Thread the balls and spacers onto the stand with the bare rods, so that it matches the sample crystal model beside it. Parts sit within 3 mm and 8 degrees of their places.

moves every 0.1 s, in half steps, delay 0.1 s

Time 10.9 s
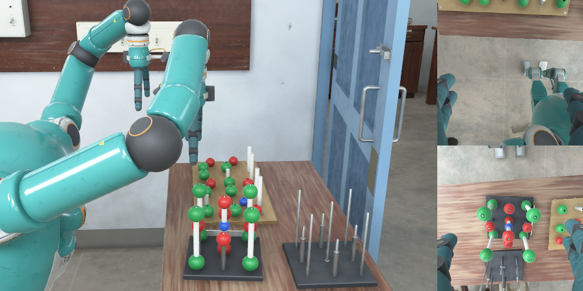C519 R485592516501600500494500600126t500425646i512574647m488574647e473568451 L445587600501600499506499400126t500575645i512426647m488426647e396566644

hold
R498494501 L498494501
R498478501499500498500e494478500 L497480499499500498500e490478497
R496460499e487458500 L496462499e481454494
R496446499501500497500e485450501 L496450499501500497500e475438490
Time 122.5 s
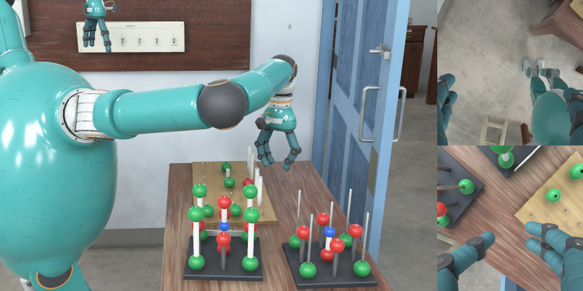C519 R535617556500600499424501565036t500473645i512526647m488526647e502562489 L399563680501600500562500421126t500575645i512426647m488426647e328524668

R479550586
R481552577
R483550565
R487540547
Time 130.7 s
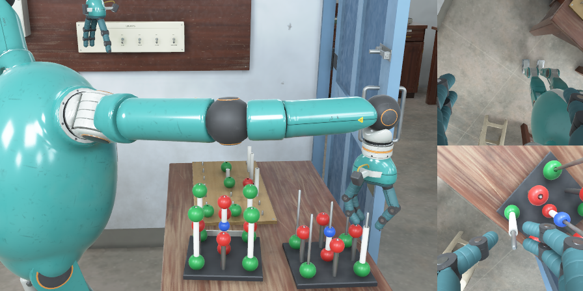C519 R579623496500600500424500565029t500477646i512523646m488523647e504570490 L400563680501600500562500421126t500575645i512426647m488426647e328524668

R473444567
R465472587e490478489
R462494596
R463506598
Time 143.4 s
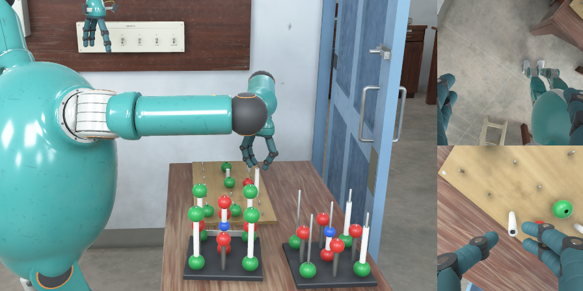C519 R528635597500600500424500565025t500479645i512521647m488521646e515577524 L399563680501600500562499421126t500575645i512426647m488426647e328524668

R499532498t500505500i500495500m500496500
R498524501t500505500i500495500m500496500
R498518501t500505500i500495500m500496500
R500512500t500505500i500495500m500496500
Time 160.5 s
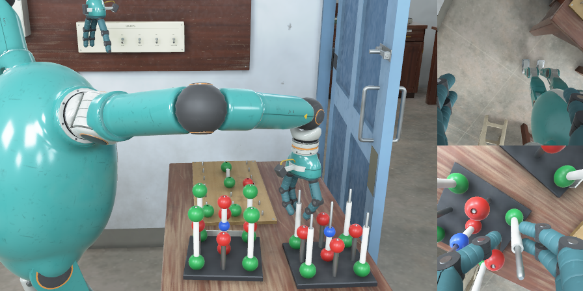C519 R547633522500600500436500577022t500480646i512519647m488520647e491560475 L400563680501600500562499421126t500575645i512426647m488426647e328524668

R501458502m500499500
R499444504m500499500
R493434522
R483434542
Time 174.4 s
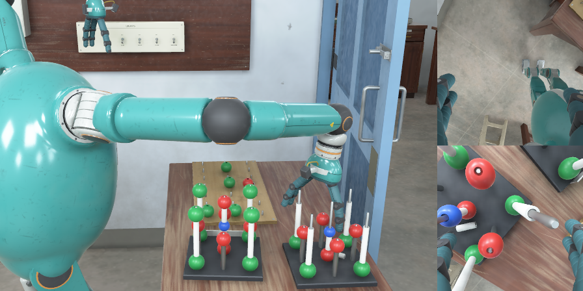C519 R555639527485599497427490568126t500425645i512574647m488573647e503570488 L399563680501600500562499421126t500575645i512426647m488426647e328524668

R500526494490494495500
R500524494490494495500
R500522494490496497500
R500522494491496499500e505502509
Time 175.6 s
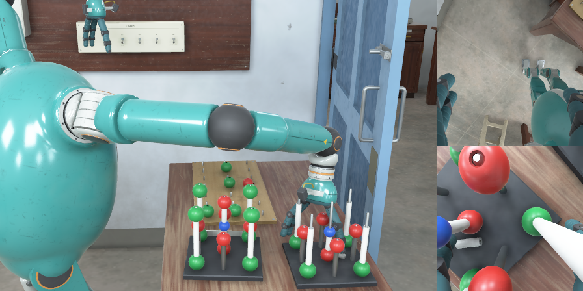C519 R555652523490597479423506563126t500425645i512574647m488573647e505574491 L400563680501600500562499421126t500575645i512426647m488426647e328524668

R502502499500502500500
R504506499502504499500
R504508499502506499500
R503506497503506501500
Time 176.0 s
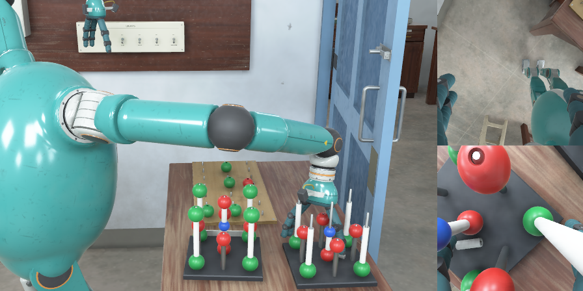C519 R556653522490597480424506565126t500425645i512574647m488573647e505574491 L400563680501600500562499421126t500575645i512426647m488426647e328524668

R503506497504506501500
R504506499504506501500
R502504499504504501500
R502504499505502502500
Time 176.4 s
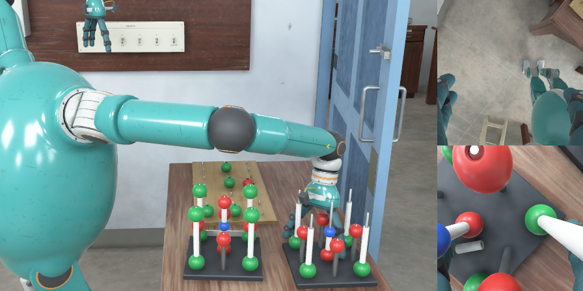C519 R556654522488598483427503568126t500425645i512574647m488573647e505575491 L399563680501600500562499421126t500575645i512426647m488426647e328524668

R502502499505502502500
R501502502503504503500
R503502501503504503500
R501502502504502501500
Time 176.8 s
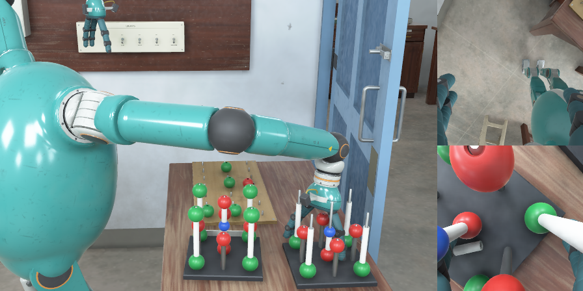C519 R557655522486598486429500570126t500425645i512574647m488573647e505576491 L399563680501600500562499421126t500575645i512426647m488426647e328524668

R501500502504502501500
R501500502504502499500
R499500504504500499500
R499500504506500498500
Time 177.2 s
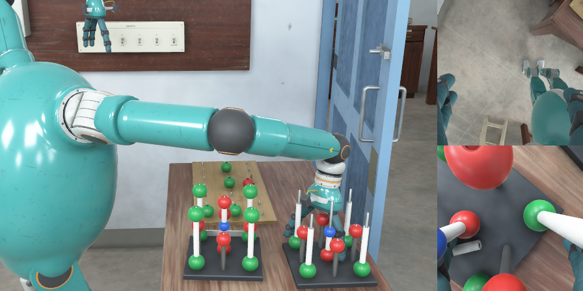C519 R557655523486598490429497571126t500425645i512574647m488573647e505576490 L399563680501600500562499421126t500575645i512426647m488426647e328524668

R499500504
R499498504504500499500
R500498506504500499500
R499498504504500499500
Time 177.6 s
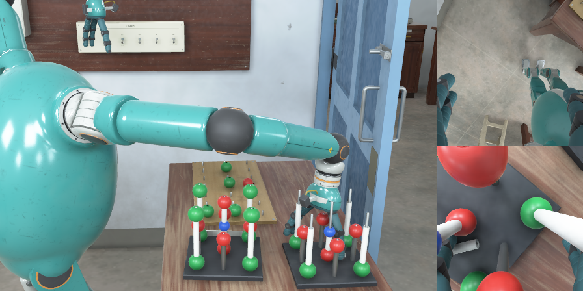C519 R557655524487599493429496571126t500425645i512574647m488573647e505575489 L400563680501600500562499421126t500575645i512426647m488426647e328524668

R499498504504500501500
R501498504504500501500
R501500504504500501500
R499498503504500501500
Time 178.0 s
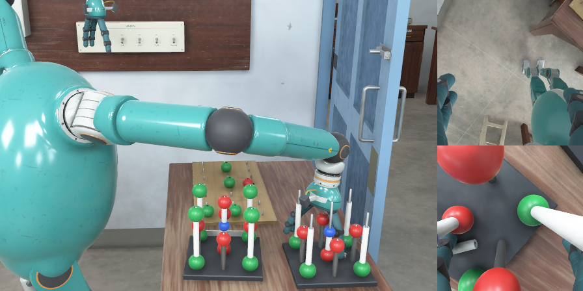C519 R557654525487599496429494570126t500425645i512574647m488573647e504575489 L399563680501600500562499421126t500575645i512426647m488426647e328524668

R499498503504500501500
hold
R500500500502500499500
hold
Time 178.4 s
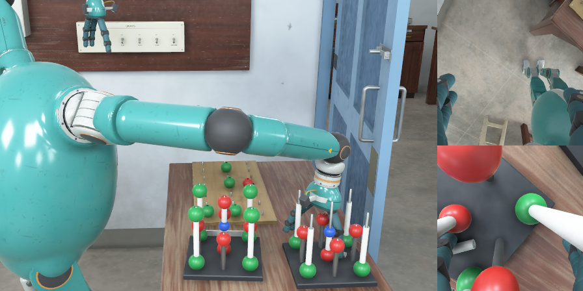C519 R557654526487599498429492570126t500425645i512574647m488573647e504575488 L399563680501600500562499421126t500575645i512426647m488426647e328524668

hold
R496496501502492506500
R495492504507486513500
R496490506510486511500
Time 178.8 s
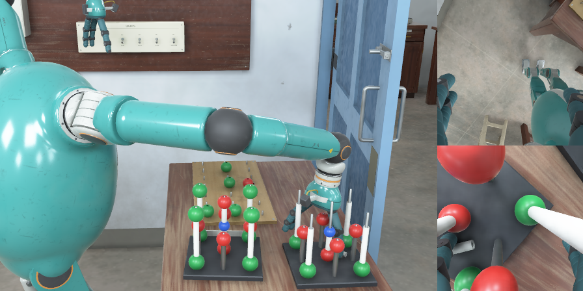C519 R556654526484599500427488567126t500425645i512574647m488573647e504575488 L399563680501600500562499421126t500575645i512426647m488426647e328524668

R498490505513492508500
R500490506517498507500
R501490508519500506500
R501490508519500506500
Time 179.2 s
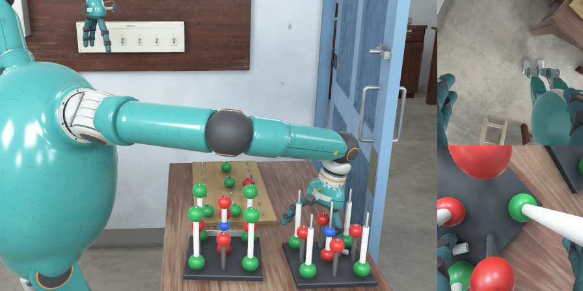C519 R556651528478597510425476561126t500425645i512574647m488573647e504576489 L399563680501600500562499421126t500575645i512426647m488426647e328524668

R500490506519500506500
R500490506520500508500
R500490506520500508500
R500494506517500505500
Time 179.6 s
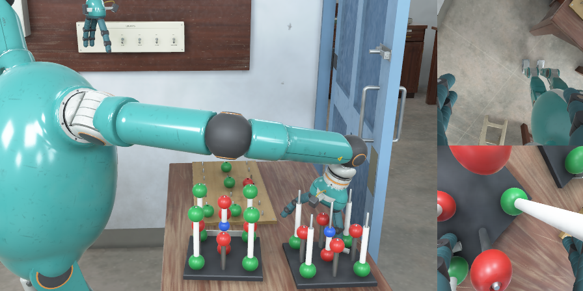C519 R556649530473593524426463557126t500425645i512574647m488573647e504577488 L399563680501600500562499421126t500575645i512426647m488426647e328524668

R499494504512500504500
R497494503510500505500
R497496503508500506500
R497496503508500506500
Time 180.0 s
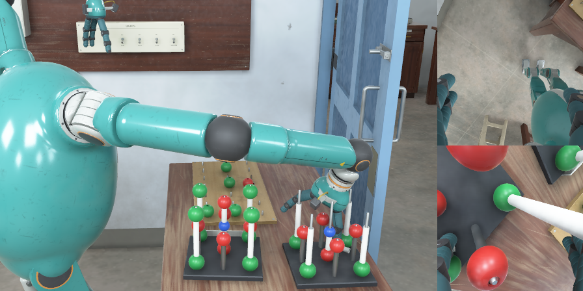C519 R555647531469589533428456553126t500425645i512574647m488573647e504579488 L399563680501600500562499421126t500575645i512426647m488426647e328524668

R498496505508500504500
R498498507505500502500
R498498507503500503500
R497500503501500504500
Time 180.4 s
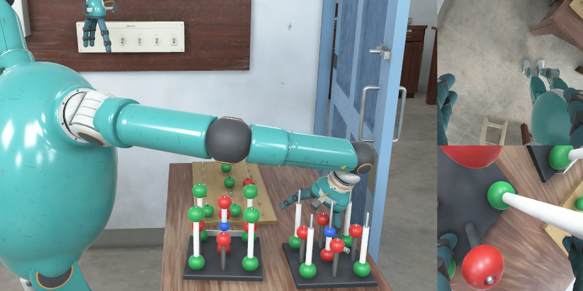C519 R555647532466587537429451551126t500425645i512574647m488573647e504580489 L399563680501600500562499421126t500575645i512426647m488426647e328524668

R497500497497500503500
R499502492490502501500
R501504491487502498500e501486504
R501506491483502493500
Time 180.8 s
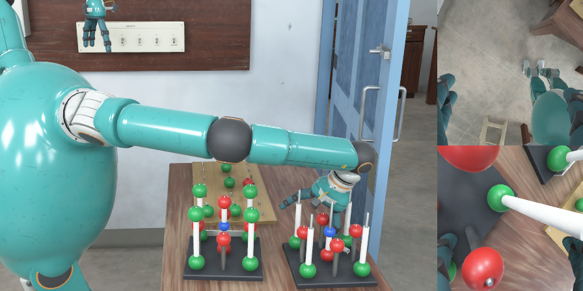C519 R554647531465588533430452554126t500425645i512574647m488573647e505580489 L400563680501600500562499421126t500575645i512426647m488426647e328524668

R501510491479502488500
R504514492478502485500
R506514494477502483500
R506514494479502484500
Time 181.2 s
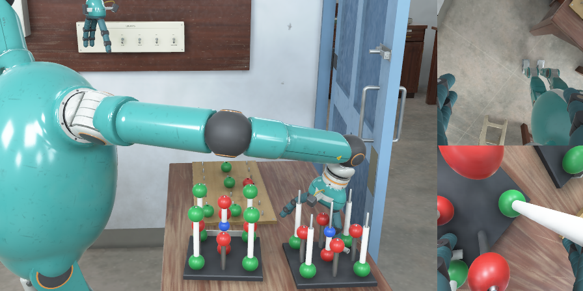C519 R555650529475595519427468561126t500425645i512574646m488573647e504576488 L399563680501600500562500421126t500575645i512426647m488426647e328524668

R506512494485502486500
R503506497491500493500
hold
R501500502
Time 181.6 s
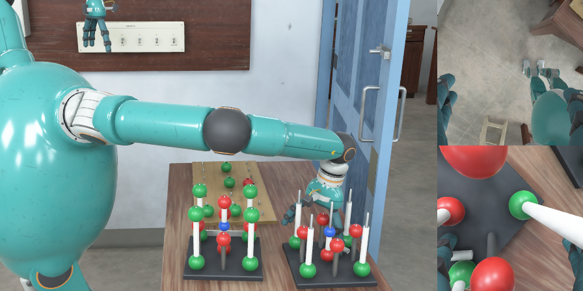C519 R556652528482598510426480564126t500425645i512574646m488573647e503574487 L399563680501600500562500421126t500575645i512426647m488426647e328524668

R501500502500500500500
R500500500497500499500
R502500499490492495500
R504502499485486493500
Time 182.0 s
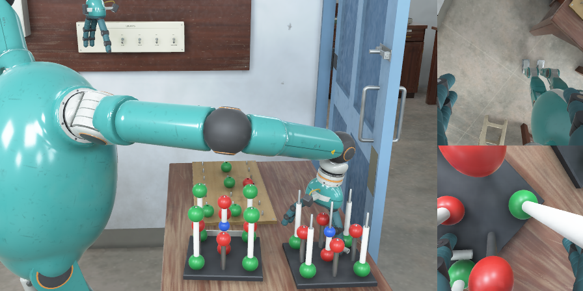C519 R556652528483598508425482564126t500425645i512574646m488573647e504574487 L400563680501600500562499421126t500575645i512426647m488426647e328524668

R506504500481486490500
R508506499479488484500
R511508500484490478500
R513510500489492476500
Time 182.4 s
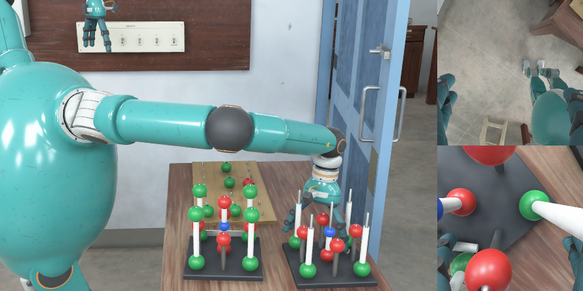C519 R558653527494600493418499557126t500425645i512574646m488573647e504574489 L400563680501600500562499421126t500575645i512426647m488426647e328524668

R515512499495494480500
R515512499500496487500
R512510498504496492500
R509508497508498497500
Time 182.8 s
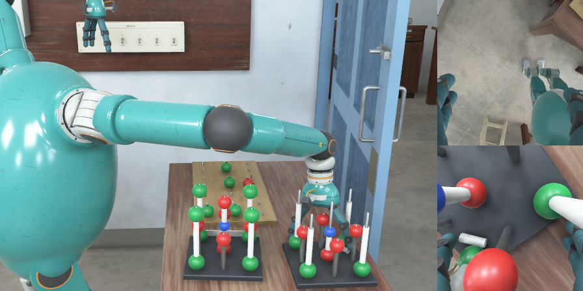C519 R561655527507599490416511554126t500425645i512574646m488573647e504574488 L399563680501600500562499421126t500575645i512426647m488426647e328524668

R505506496511498500500
R501506497511500502500
R499502503511504502500
R496496508511506502500
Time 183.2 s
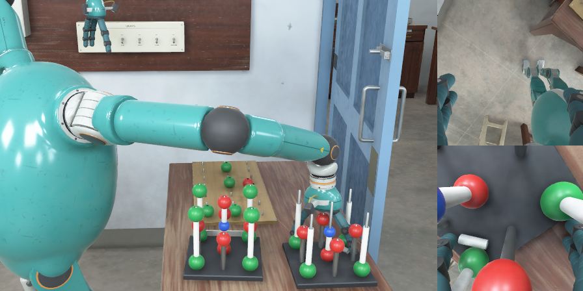C519 R562657527506600498416506554126t500425645i512574646m488573647e503574486 L399563680501600500562499421126t500575645i512426647m488426647e328524668

R496494508514508504500
R496494508516512503500
R497494510515514501500
R498492511517516500500
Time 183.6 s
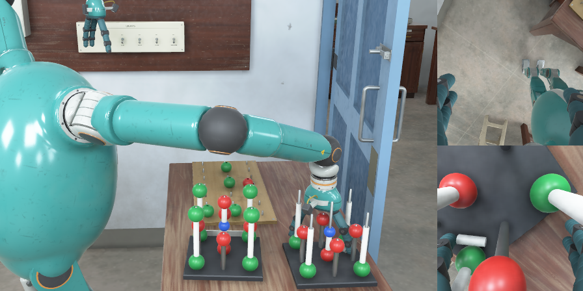C519 R562656529504600508420499561126t500425645i512574646m488573647e501573484 L400563680501600500562499421126t500575645i512426647m488426647e328524668

R499490509520518502500
R499490509520518503500
R501492508517516505500
R503494508512514504500
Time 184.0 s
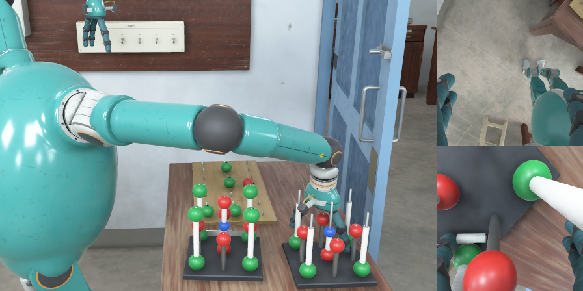C519 R561654531504598521429488570126t500425645i512574646m488573647e499572481 L399563680501600500562499421126t500575645i512426647m488426647e328524668

R503494508510514505500
R501494508508514506500
hold
R500500500503502501500
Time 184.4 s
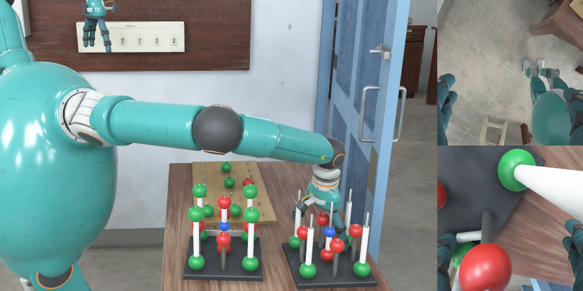C519 R562652533503596528437481575126t500425645i512574646m488573647e499572481 L400563680501600500562499421126t500575645i512426647m488426647e328524668

hold
hold
R501494504503506508500
R502490506508512516500
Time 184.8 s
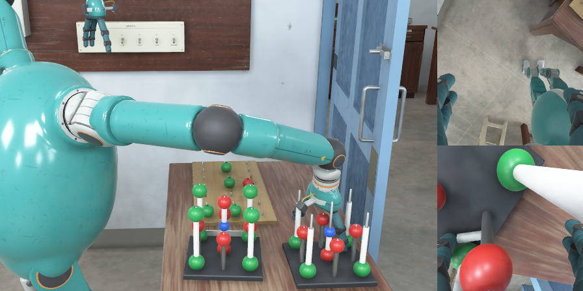C519 R562652533503596529438479576126t500425645i512574646m488573647e499572481 L399563680501600500562499421126t500575645i512426647m488426647e328524668

R502492506510512516500
R499494504506508511500
R497496503503504508500
R497496503504502505500
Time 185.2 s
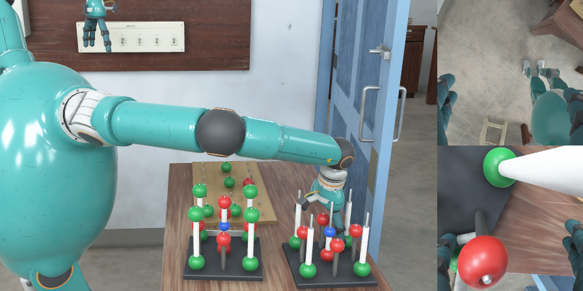C519 R562650535495594534447469579126t500425645i512574646m488573647e500574482 L400563680501600500562500421126t500575645i512426647m488426647e328524668

R496498501504500505500
R496498501
R496498501501500502500
hold
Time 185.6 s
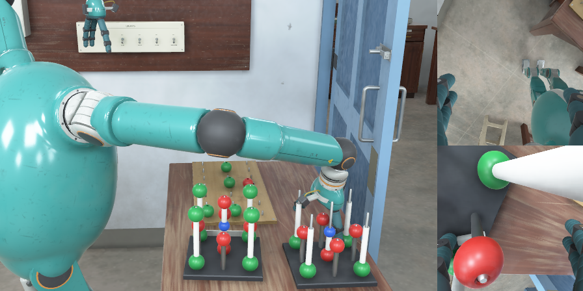C519 R561650535492593536448466578126t500425645i512574646m488573647e501574483 L400563680501600500562499421126t500575645i512426647m488426647e328524668

R500500500
hold
hold
R504500501502500499500
R504500501504502499500
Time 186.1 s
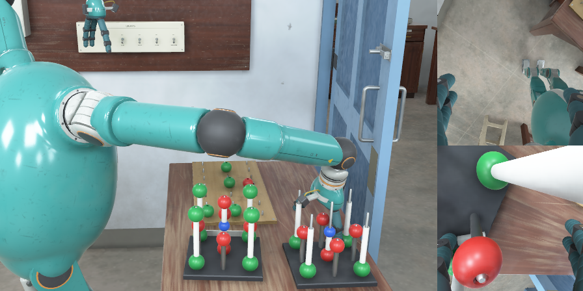C519 R561649535492593536448466578126t500425645i512574646m488573647e501574483 L400563680501600500562499421126t500575645i512426647m488426647e328524668

R503498501504502501500
R499496504505502502500
R496496506505500502500e501494502
R495496504506496504500
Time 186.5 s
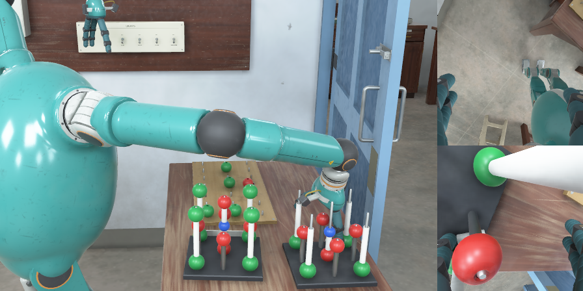C519 R561649536492592539449462578126t500425645i512574646m488573647e501575483 L400563680501600500562499421126t500575645i512426647m488426647e328524668

R494496502506492506500
R492498501507488508500
R491494499508486506500
R491496499510484505500
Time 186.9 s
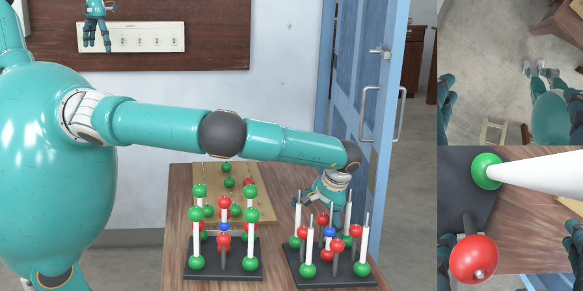C519 R559648536485589543446456572126t500424645i512574646m488573647e501575484 L400563680501600500562500421126t500575645i512426647m488426647e328523668

R491496499510486505500
R491496499508488506500
R493498498508488504500
R496498499508488504500
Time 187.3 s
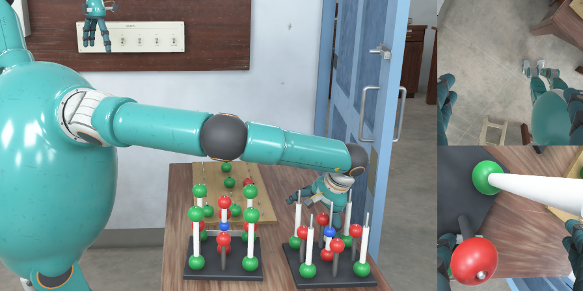C519 R557646536478585547440450563126t500424645i512574646m488573647e502577485 L399563680501600500562499421126t500575645i512426647m488426647e328523668

R496500501
Rt500502501
hold
Rt500503502
hold
R501500502t500504502
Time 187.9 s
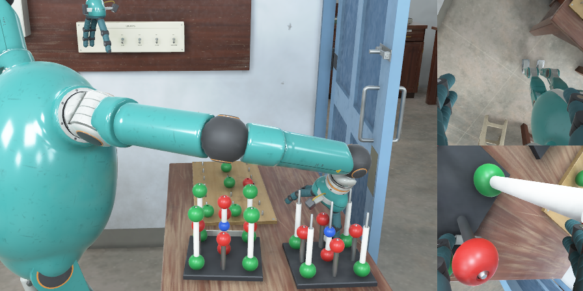C519 R557646535475584548438448559126t500423645i512574646m488573647e503578486 L399563680501600500562499421126t500575645i512426647m488426647e328523668

hold
R499498503
R499498503503498501500
R500498500503498501500t500500499
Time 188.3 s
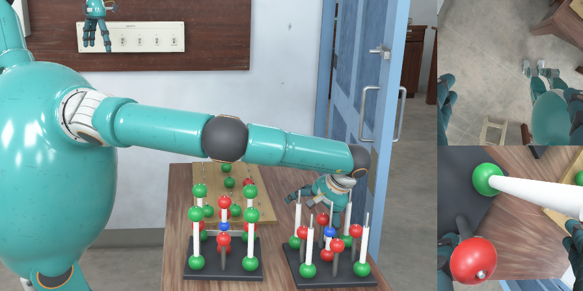C519 R557646536475584548438448559126t500427647i512574646m488573647e503578486 L400563680501600500562500421126t500575645i512426647m488426647e328523668

R500498500503498501500t500498499
hold
R499500498
R499500490494496502500
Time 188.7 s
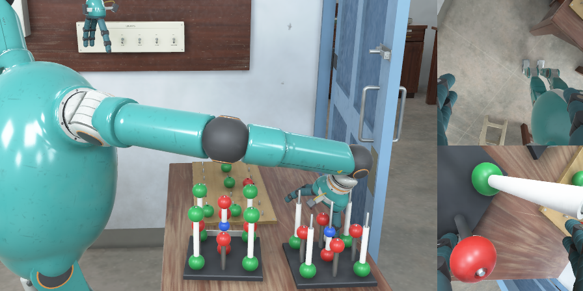C519 R557645536473583549438447557126t500425646i512574646m488573647e503579486 L400563680501600500562499421126t500575645i512426647m488426647e328523668

R497498484490490501500
R497490491488488502500
R499480492486490503500
R500470494486492503500
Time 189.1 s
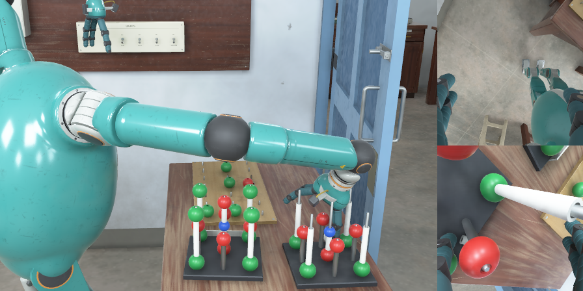C519 R556644533469586541435450557126t500425646i512574646m488573647e504578488 L400563680501600500562499421126t500575645i512426647m488426647e328523668

R497462492486494503500
R499458492488496502500
R499458492491496503500
R499458492492496503500
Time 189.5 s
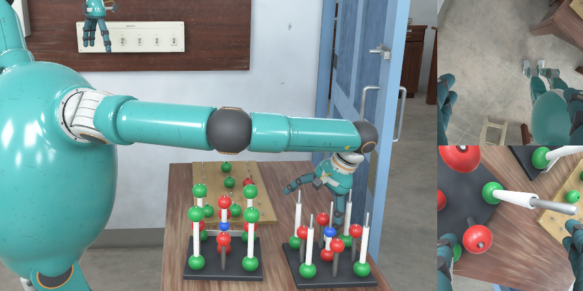C519 R556636531467589531433454559126t500425646i512574646m488573647e505575490 L399563680501600500562500421126t500575645i512426647m488426647e328523668

R499458492494496502500
R500456489494498502500
R501458491494498502500
R499462492
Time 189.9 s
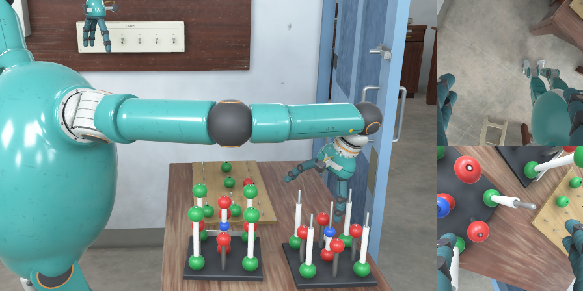C519 R556626529465590526432456559126t500425646i512574646m488573647e505572491 L400563680501600500562500421126t500575645i512426647m488426647e328523668

R500468494496498501500
R501480496
hold
hold
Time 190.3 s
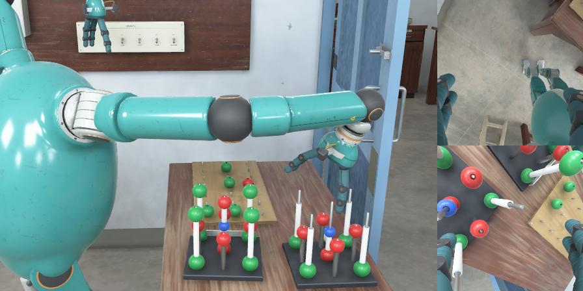C519 R556620527464590524432457559126t500425646i512574646m488573647e505570492 L399563680501600500562499421126t500575645i512426647m488426647e328523668

R500498511498508501500t500504500i500496500m500496500
R501496521496518499500t500512500i500488500m500488500e494488496
R502492529493528498500i500488500m500488500
R500492536491534499500t500510500i500489500m500489500
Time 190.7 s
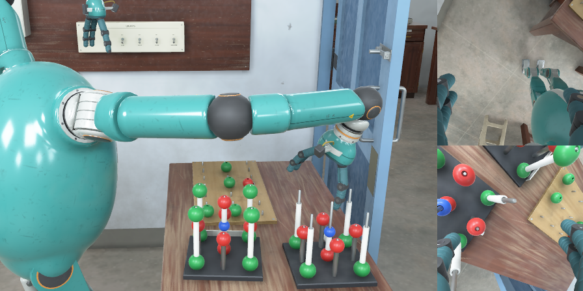C519 R556620531466591525438459567117t500432646i512566647m488566647e505569492 L400563680501600500562499421126t500575645i512426647m488426647e328524668

R501492538490536497500t500507500i500489500m500489500
R501492538490538497500t500506500i500489500m500489500
R501490538491538499500t500506500i500489500m500489500
R503492537491536499500t500506500i500489500m500489500
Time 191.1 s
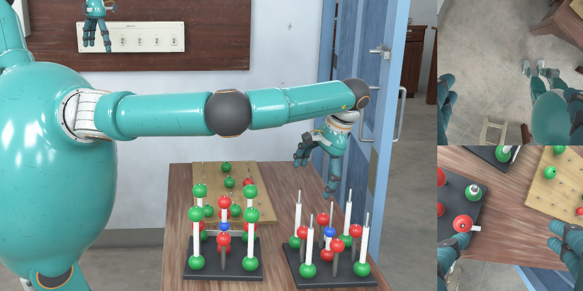C519 R556618539475593526459465584094t500442646i512553647m488553647e504566490 L399563680501600500562499421126t500575645i512426647m488426647e328524668

R504496535490536497500t500507500i500489500m500489500
R502500531490536497500t500508500i500488500m500488500
R502504525491538499500t500509500i500488500m500488500
R503508520491538499500t500509500i500488500m500488500
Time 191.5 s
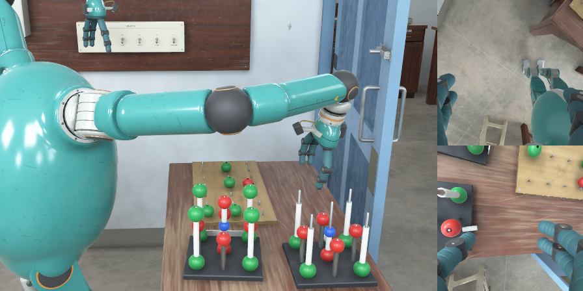C519 R557618546483596525483473595073t500450646i512540647m488540647e504565491 L400563680501600500562499421126t500575645i512426647m488426647e328524668

R502510516491536499500t500509500i500488500m500488500
R503510514491534499500t500509500i500488500m500488500
R503512509491532499500t500511500i500488500m500488500e499492503
R503516508491532499500t500511500i500494500m500494500
